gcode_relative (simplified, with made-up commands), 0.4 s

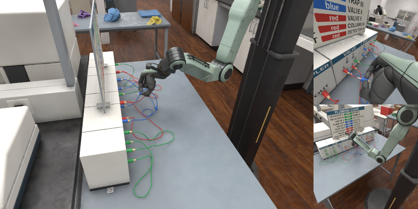R 579 102 128, 36 12 -93, 22 -98 -4, 0, tips 23 43 129, 25 68 131, 8 54 76, -13 51 68. Base. Camera 668 951 680, -15 -80 -58, -98 18 0

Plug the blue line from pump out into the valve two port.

G91 G1 X40.2 Y-29.4 Z-13.5 A-1.5 B0.1 C-12.4 S0.0
